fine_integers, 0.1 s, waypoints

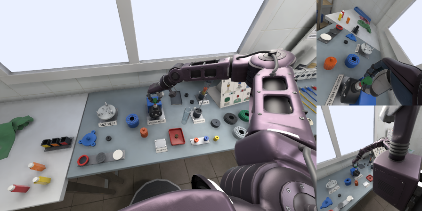R 505 -130 155, 0 0 -100, 50 86 0, 16, tips 12 23 105, 20 51 105, 5 53 105, -9 36 47, -18 35 43. Base. Head -18 52. Camera 123 -26 620, 59 -19 -79, -31 -95 0
50531,-12983,15450,-8197,-30319,12,1620,1210,2299,10468,2022,5074,10539,541,5286,10547,-896,3597,4696,-1830,3477,4309,0,0,0,-3130,9074

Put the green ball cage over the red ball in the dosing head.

50479,-12986,14461,-8312,-30295,47,106,1239,3255,10253,1952,4523,10334,523,4779,10340,-867,3579,4690,-1771,3407,4296,-37,-31,-4,-2996,8962
